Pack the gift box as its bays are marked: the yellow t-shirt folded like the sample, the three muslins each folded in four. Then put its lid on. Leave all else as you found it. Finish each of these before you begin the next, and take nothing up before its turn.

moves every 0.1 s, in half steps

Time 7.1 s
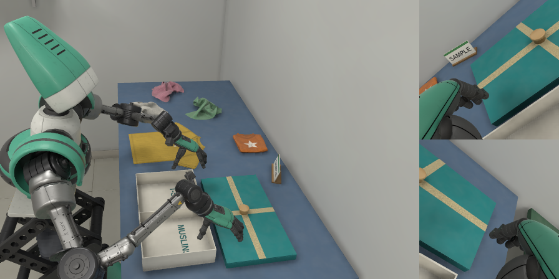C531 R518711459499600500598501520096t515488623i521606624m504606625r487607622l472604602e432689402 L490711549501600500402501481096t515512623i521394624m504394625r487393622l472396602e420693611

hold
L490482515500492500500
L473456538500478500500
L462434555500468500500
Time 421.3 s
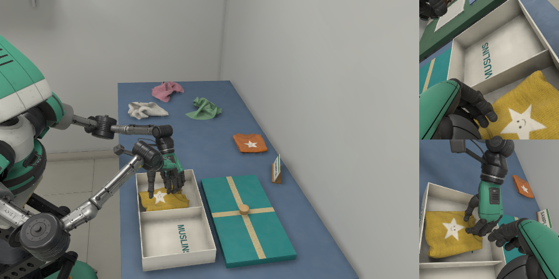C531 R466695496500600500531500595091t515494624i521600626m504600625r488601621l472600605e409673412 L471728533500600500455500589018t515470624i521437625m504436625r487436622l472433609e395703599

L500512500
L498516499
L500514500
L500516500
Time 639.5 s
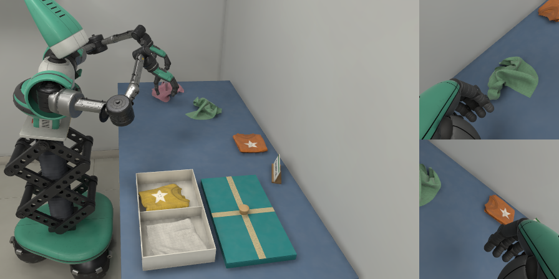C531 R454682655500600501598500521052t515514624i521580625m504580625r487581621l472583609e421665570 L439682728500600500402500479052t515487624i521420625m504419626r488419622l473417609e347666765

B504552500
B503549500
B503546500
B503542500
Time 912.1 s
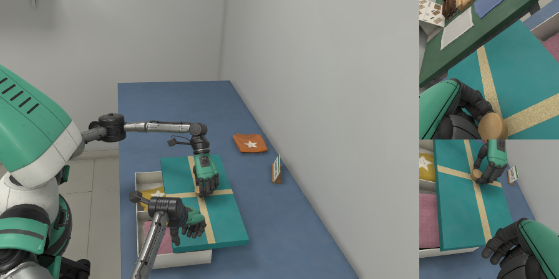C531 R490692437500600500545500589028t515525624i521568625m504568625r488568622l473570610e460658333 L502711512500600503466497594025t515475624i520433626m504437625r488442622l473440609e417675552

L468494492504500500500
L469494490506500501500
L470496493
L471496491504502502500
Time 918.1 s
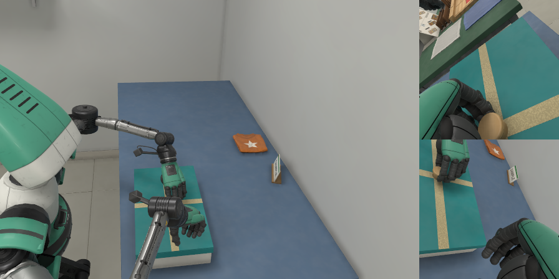C531 R490692437500600500545500589028t515525624i521568625m504568625r488568622l473570610e460658333 L475721508505600497465504594025t514475624i520433626m504437625r488442622l473440609e389674561

L498504499
L500504500
L500504500
L500504500
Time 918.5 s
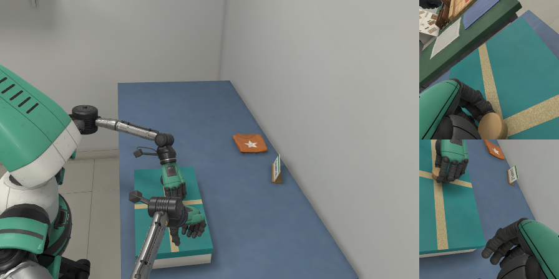C531 R490692437500600500545500589028t515525624i521568625m504568625r488568622l473570610e460658333 L475722508505600497465504594025t514475624i520433626m504437625r488442622l473440609e389674561

L498504499
L498504499
L500504500
L500504500
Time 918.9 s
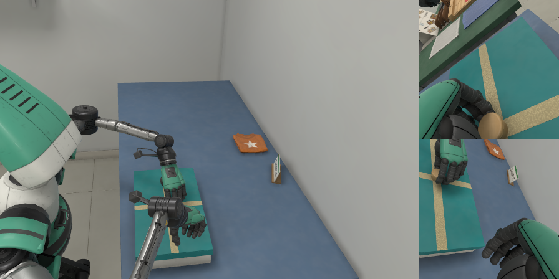C531 R490692437500600500545500589028t515525624i521568625m504568625r488568622l473570610e460658333 L475724508505600497465504594025t514475624i520433626m504437625r488442622l473440609e389674561

L500504500
L498504499t503483496
L500504500
L500498500
hold
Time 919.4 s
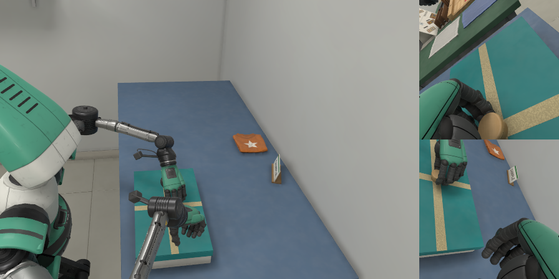C531 R490692436500600500545500589028t515525624i521568625m504568625r488568622l473570610e460658333 L475724508504600498465504594025t515475624i520433626m504437625r488442622l473440609e389674561

L500498500
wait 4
L500502500
L500506500
L500510500
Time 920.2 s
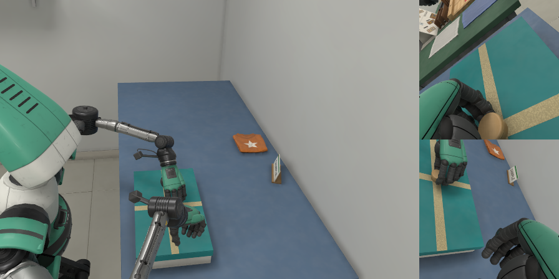C531 R490692436500600500545500589028t515525624i521568625m504568625r488568622l473570610e460658333 L475724508505600498465504594025t515475624i520433626m504437625r488442622l473440609e389674561

hold
L498508499
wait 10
L500510500
hold
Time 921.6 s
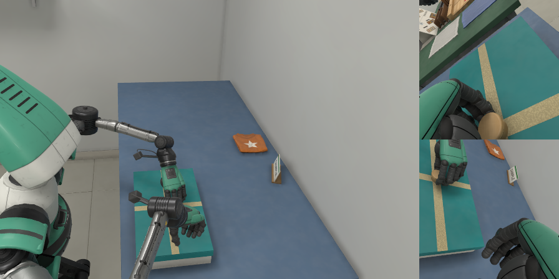C531 R490692436500600500545500589028t515525624i521568625m504568625r488568622l473570610e460658333 L475724508505600498465504594025t515475624i520433626m504437625r488442622l473440609e389674561

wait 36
Lt501483496i500514496
hold
hold
hold
hold
hold
hold
hold
hold
hold
hold
hold
hold
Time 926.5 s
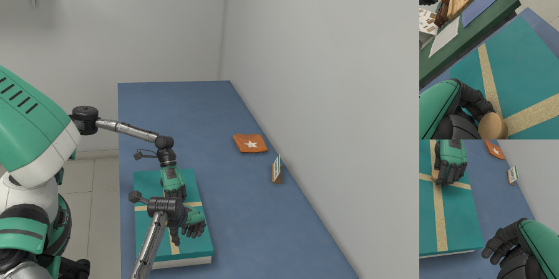C531 R490692436500600500545500589028t515525624i521568625m504568625r488568622l473570610e460658333 L475724508505600498465504594025t515475624i521433626m504437625r488442622l473440609e389674561

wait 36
Lt503483496
hold
hold
hold
hold
hold
hold
hold
hold
hold
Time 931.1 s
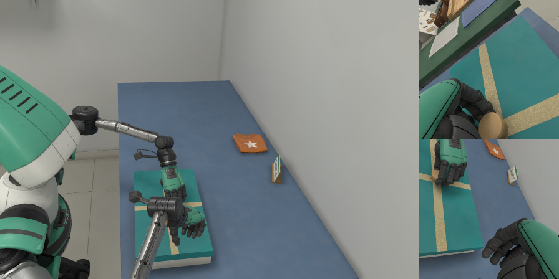C531 R490692436500600500545500589028t515525624i521568625m504568625r488568622l473570610e460658333 L475724508505600498465504594025t515475624i521433626m504437625r488442622l473440609e389674561

hold
L499500502t502485496i499513496m500504498
L499504502t501493499i499506499m500502500
Lt500501500i500499500m500499500
Lr500499500l500499500
Lt500502500i500498500m500498500r500498500l500498500
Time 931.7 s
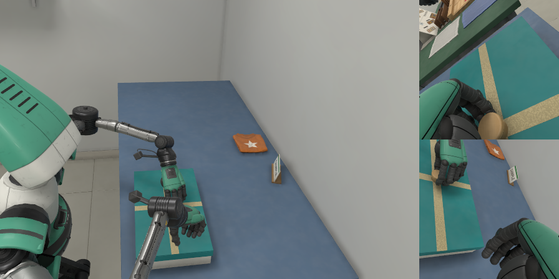C531 R490692436500600500545500589028t515525624i521568625m504568625r488568622l473570610e460658333 L475724508505600498465504594027t515476624i521432626m504436625r488441622l473439609e389674561

Lt500502500i500498500m500498500r500497500l500497500
Lt501504500i500496500m500496500r500495500l500495500
Lt501510500i500491499m500489500r500487500l500489501
Lt501517500i500487499m500484500r500482500l500483501
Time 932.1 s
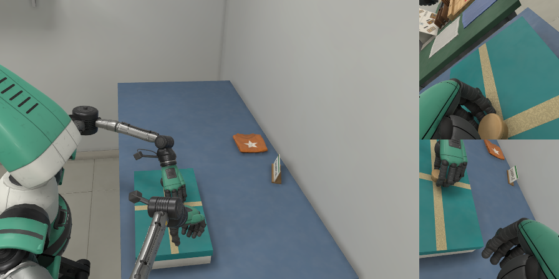C531 R490692436500600500545500589028t515525624i521568625m504568625r488568622l473570610e460658333 L475724508505600498465504594034t515478624i521427626m504431625r488435622l473433609e389674561

Lt501523499i500486499m500483500r500478500l500480500
Lt501521499i500491500
Lt501516498m500494500
Lt501509499l500497500
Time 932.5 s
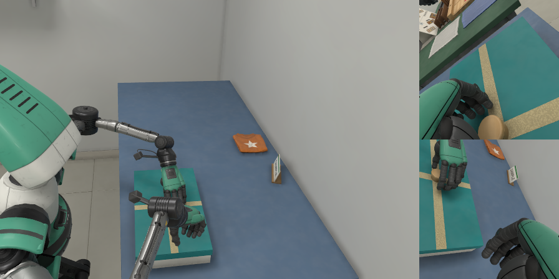C531 R490692436500600500545500589028t515525624i521568625m504568625r488568622l473570610e460658333 L475725508505600498465504594073t516502623i521414625m504414625r488413622l473414610e389675561

Lt501504500l500497500
Lt500500501
Lt499497501
Lt499495501
Lt499494500
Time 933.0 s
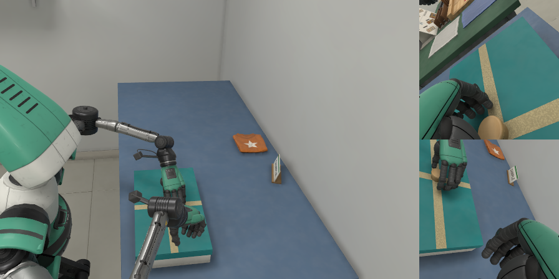C531 R490692436500600500545500589028t515525624i521568625m504568625r488568622l473570610e460658333 L475725508504600498465504594074t516503624i521414625m504413625r488413622l473411609e389674561

Lt499493500
Lt499492500
L501494498t499500501i500493500m500493500r500492500l500493497
L501474498t499509500i500487500m500487500r500487500l500489495
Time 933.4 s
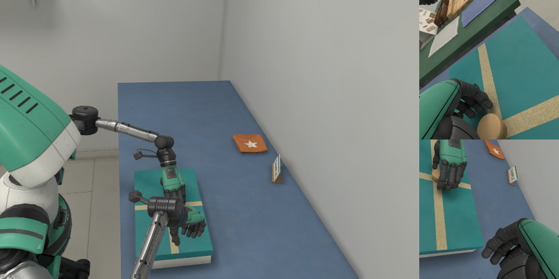C531 R490692437500600500545500589028t515525624i521568625m504568625r488568622l473570610e460658333 L475724508504600498465503594070t515497624i521412625m504412625r488412622l473411609e389674561

L501454498t500516499i500484499m500483500r500486500l500490496
L500444500t501512499i500488499m500487500r500487500l499488494
L497446505500498500500
L493450517501490503500i500497500m500497500l499494497
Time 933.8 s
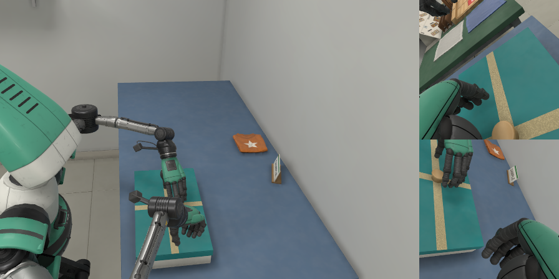C531 R490692436500600500545500589028t515525624i521568625m504568625r488568622l473570610e460658333 L475715509505600498465504594096t515512623i521395624m504395625r488394622l473400605e389672561

L492456528500484504500
L491458534502482505500
L491458534503482504500
L489458533503482504500
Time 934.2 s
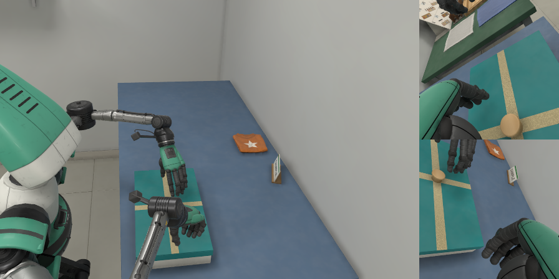C531 R490692437500600500545500589028t515525624i521568625m504568625r488568622l473570610e460658333 L473706515502600499454502589096t515512623i521395625m504394625r488393622l472396602e385669562

L490460531502480505500
L491460529501476503500
L491464529499474502500
L489462528500472500500
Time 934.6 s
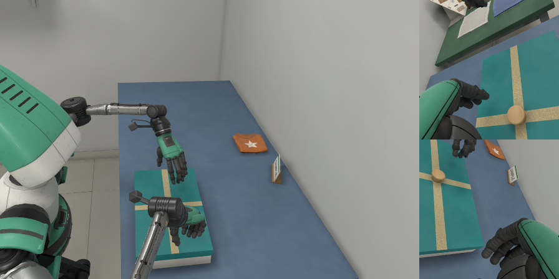C531 R490692437500600500545500589028t515525624i521568625m504568625r488568622l473570610e460658333 L471699520500600500442500582096t515512623i521395625m504394625r488393622l472396602e380666562

L490462527500472500500
L490462527500472500500
L492468523500476500500
L495482513
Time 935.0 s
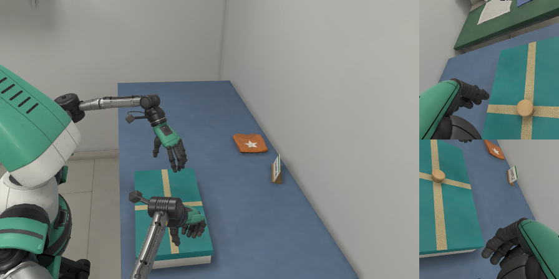C531 R490692437500600500545500589028t515525624i521568625m504568625r488568622l473570610e460658333 L469691526501600499426501568096t515512623i521395625m504394625r488393622l472396602e374664562

hold
L500500500
hold
hold
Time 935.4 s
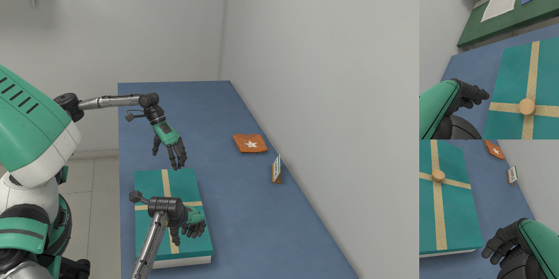C531 R490692437500600500545500589028t515525624i521568625m504568625r488568622l473570610e460658333 L469690527500600499425501567096t515512623i521395625m504394625r488393622l472396602e374663562

hold
hold
L500500500
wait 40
Rt500495500i500505500m500506500r500506500l500506500
Rt500489500i500511500m500512500r500511500l500511500
Rt500484500i500516500m500516500r500513500l500516500
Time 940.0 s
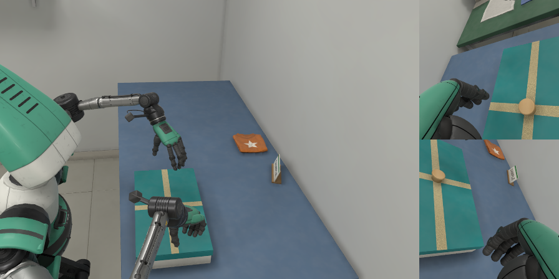C531 R490692437500600500545500589042t515519624i521576625m504576625r488576622l472578610e460658333 L469690527500600499425501567096t515512623i521395625m504394625r488393622l472396602e374663562

Rt500482500i500518500m500517500r500515500l500516498
Rt500482500i500518500m500517500r500517500l500515496
Rt500482500i500517500m500518500r500520499l500514495
Rt500483499i500515499m500517500r500516499l500513494
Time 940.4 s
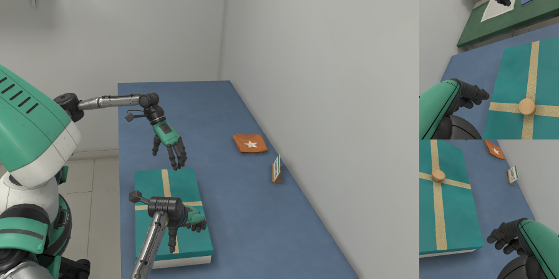C531 R490692437500600500545500589088t515495625i521599625m504598626r488598622l472598605e460658333 L469690527500600499425501567096t515512623i521395625m504394625r488393622l472396602e374663562

hold
Ri500504499r500506500
Rr500504500
hold
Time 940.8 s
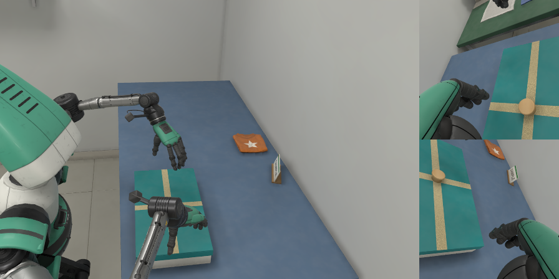C531 R490692437500600500545500589096t515489623i521605624m504606625r488606621l472604602e460658333 L469690527500600499425501567096t515512623i521395625m504394625r488393622l472396602e374663562

hold
hold
hold
hold
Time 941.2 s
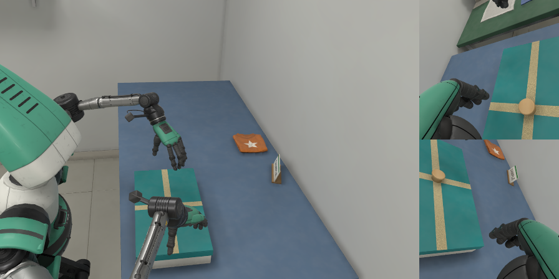C531 R490692437500600500545500589096t515488623i521605624m504606625r488607621l472604602e460658333 L469690527500600499425501567096t515512623i521395625m504394625r488393622l472396602e374663562

hold
hold
hold
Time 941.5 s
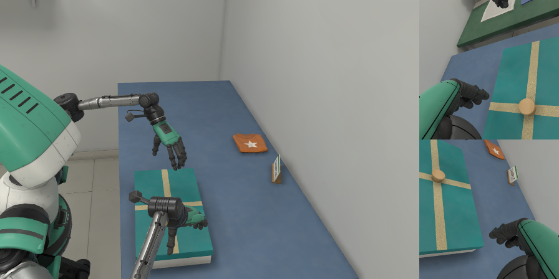C531 R490692437500600500545500589096t515488623i521605624m504606625r488607621l472604602e460658333 L469690527500600499425501567096t515512623i521395625m504394625r488393622l472396602e374663562

hold
hold
hold
hold
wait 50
done
